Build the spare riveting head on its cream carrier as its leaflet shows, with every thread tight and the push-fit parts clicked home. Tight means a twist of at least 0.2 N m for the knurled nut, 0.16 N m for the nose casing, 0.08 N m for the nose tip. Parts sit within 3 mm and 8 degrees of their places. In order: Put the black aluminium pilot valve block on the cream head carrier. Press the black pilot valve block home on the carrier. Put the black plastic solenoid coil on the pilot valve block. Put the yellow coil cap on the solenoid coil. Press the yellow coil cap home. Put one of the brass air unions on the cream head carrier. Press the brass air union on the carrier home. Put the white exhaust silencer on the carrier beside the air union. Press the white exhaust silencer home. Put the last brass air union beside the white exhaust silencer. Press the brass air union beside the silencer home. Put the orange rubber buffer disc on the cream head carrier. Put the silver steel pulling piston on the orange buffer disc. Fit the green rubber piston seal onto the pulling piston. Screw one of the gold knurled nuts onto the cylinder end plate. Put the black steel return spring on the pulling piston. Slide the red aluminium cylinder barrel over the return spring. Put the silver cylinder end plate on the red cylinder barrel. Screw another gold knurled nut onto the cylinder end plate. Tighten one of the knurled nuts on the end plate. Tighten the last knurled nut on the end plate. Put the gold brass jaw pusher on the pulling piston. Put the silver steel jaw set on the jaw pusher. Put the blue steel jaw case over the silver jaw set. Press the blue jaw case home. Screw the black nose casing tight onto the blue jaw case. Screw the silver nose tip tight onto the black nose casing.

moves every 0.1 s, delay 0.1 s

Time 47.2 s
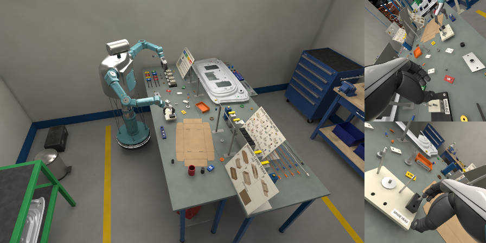C544 R474843635503600500597497525064t515507625i524585625m507587625e378797623 L454808798500600500436500577026t515474624i524432625m506433625e387761864

R497502499
R498489499
R499487499i500501500
hold
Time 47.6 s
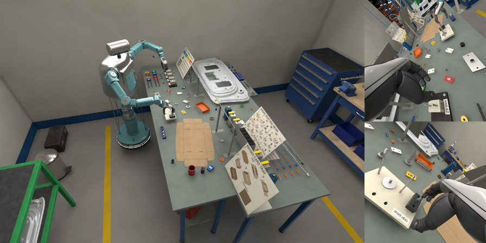C544 R473840635500600500597500525065t515507625i524587626m507587625e379796622 L455808797500600500436500577026t515474624i524432625m506433625e387762864

R499497500
Ri500499500
Ri500499500
R500498501
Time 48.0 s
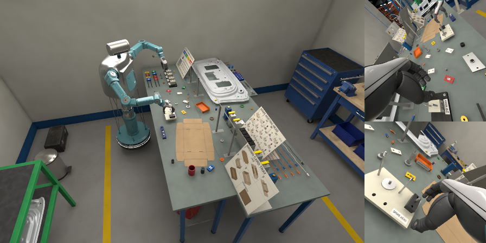C544 R473840635500600499597501525065t515507625i524587625m507587625e379796622 L455808797500600500436500577026t515474624i524432625m506433625e387762864

R500493501
R500486500
R500478500
R499473504t500505500i500494500m500494501
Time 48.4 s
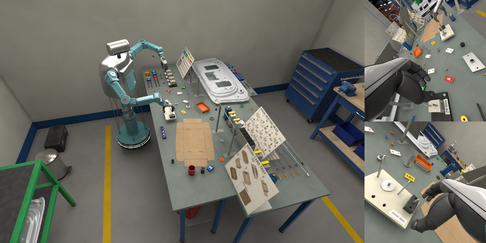C544 R473833635500600499597500525064t515507625i524586625m507587625e379794621 L455808797500600500436500577026t515474624i524432625m506433625e387762864

R497472509t500510500i500489500m500489501
R493478518t500511500i500488500m500488500
R489488527t500510500i500495500m500495500e496498496
R485499536t500503500i500496500m500495500
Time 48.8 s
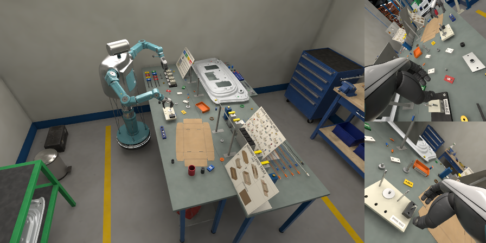C544 R470825642500600499597500525042t516518625i524575625m507575625e379791619 L455808797500600500436500577026t515474624i524432625m506433625e387762864

R482506543t500503500m500497500
R481511548t500508498i499494499m500494498
R481513549t500502500i500499500m500499500
R480514549
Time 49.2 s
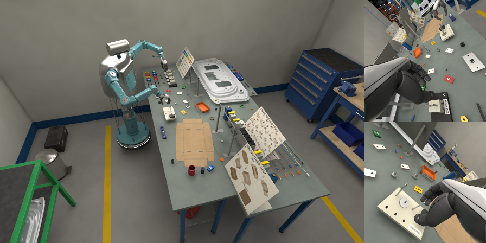C544 R462829661500600499597500525031t516524624i523571625m507570624e377796621 L455808797500600500436500577026t515474624i524432625m506433625e387762864

R480513548
R480512548
R480513548
R480513549
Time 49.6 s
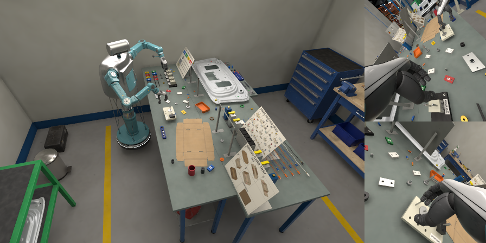C544 R454834681500600499597500525035t515522625i524572625m507572625e379803627 L455808797500600500436500577026t515474624i524432625m506433625e387762864

R480513549
R481513547
R482515544
R485518537e504513521
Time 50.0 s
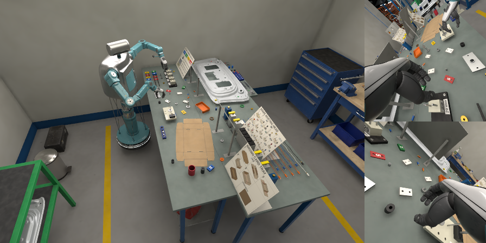C544 R446840701500600499597500525035t515522625i524572625m507572625e381810638 L455808797500600500436500577026t515474624i524432625m506433625e387762864

R488522528e500511517
R492525518e496511512
R495525510
R498521503
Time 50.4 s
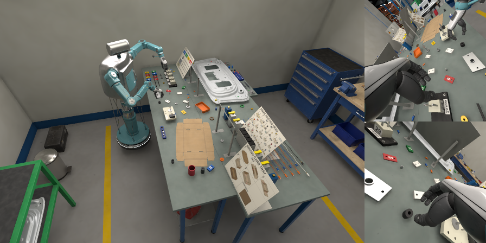C544 R442849710500600499597500525035t515522625i524572625m507572625e380815643 L455808797500600500436500577026t515474624i524432625m506433625e387762864

R500515500
R501509500
R500504500
hold
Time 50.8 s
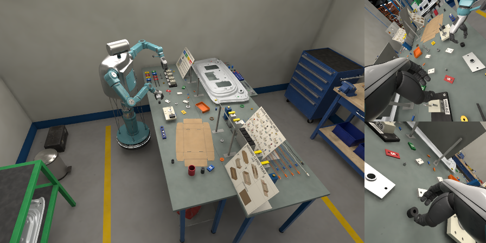C544 R442854710500600499597500525035t515522625i524572625m507572625e379816643 L455808797500600500436500577026t515474624i524432625m506433625e387762864

hold
hold
R500506500
R500513500
R500520499
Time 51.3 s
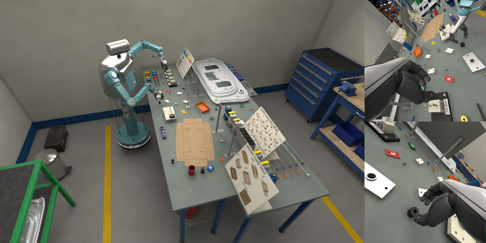C544 R442856710500600499597501525035t515522625i524572625m507572625e378817644 L455808797500600500436500577026t515474624i524432625m506433625e387762864

R501523499t500503500i500497500m500497500
R500521500t500506500i500495500m500495500
R500514500i500495500m500495500
R500507500t500505500i500495500m500494500
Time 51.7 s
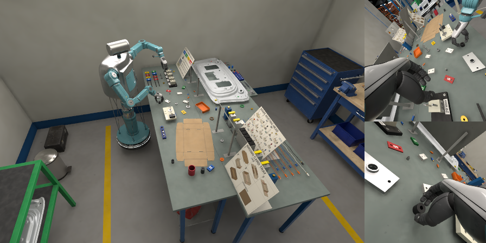C544 R442864710500600499597501525028t515525625i524569625m507568626e376819645 L455808797500600500436500577026t515474624i524432625m506433625e387762864

Rt500504500i500495500
Rt500504499i500498500m500498499
Rt500508498i499497499m500497499
Rt500509497m499497498
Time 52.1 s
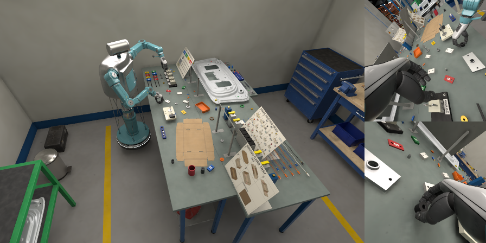C544 R442865710500600499597500525021t515529625i524565626m507564625e375819645 L455808797500600500436500577026t515474624i524432625m506433625e387762864

Rt501510498i499495499m499495499
Rt501508498
R500497500
R500492500t500508498m500496498
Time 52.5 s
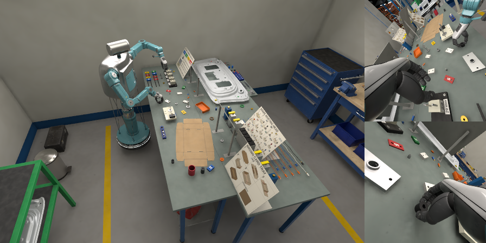C544 R442865710500600499597500525019t516530624i523565626m506563625e375819645 L455808797500600500436500577026t515474624i524432625m506433625e387762864

R501484500
R501474500e509491496
R501465500e512488495
R501459498
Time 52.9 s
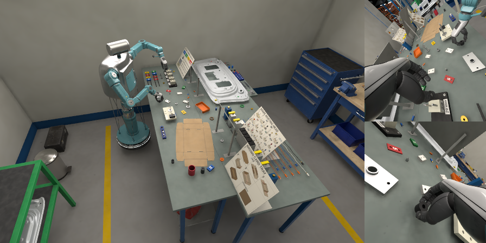C544 R443855710500600499597500525019t515530624i523565626m506563625e379816643 L455808797500600500436500577026t515474624i524432625m506433625e387761864

R505459492
R509463484500501501500
R515470473500502501500
R521477463500502500500
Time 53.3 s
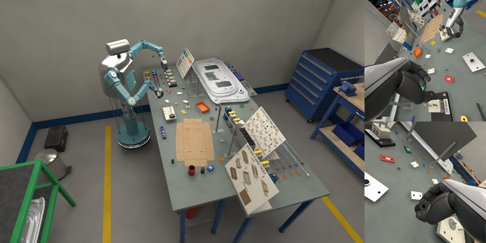C544 R445841705499600500597501524019t515530624i523565626m506563625e383810639 L455808797500600500436500577026t515474624i524432625m506433625e387761864

R525482456500502500500
R527484453500503500500
R527485451500503500500
R528484451500503500500
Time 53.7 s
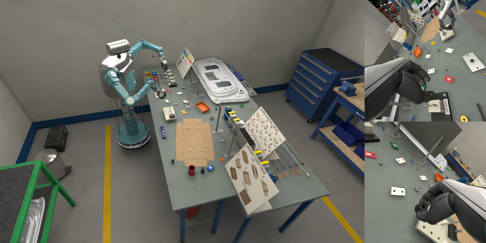C544 R456833687499600500598501521019t515530624i523565626m506563625e382803631 L455808797500600500436500577026t515474624i524432625m506433625e387761864

R528485451500503500500
R528485451500503499500
R527485451500503499500
R527485451499503499500
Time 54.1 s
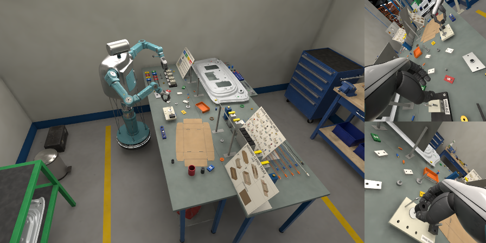C544 R467827666499600500599501517019t515530624i523565626m506563625e383796626 L455808797500600500436500577026t515474624i524432625m506433625e387761864

R526486452499503500500
R525489455500502500500
R521496462500502500500
R516506472
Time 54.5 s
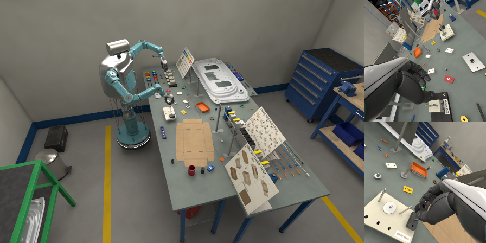C544 R479822645499600500599501513019t515530624i523565626m506563625e387790626 L455808797500600500436500577026t515474624i524432625m506433625e387761864

R510516482499501499500
R505526491e498506501
R501531497
R500529499
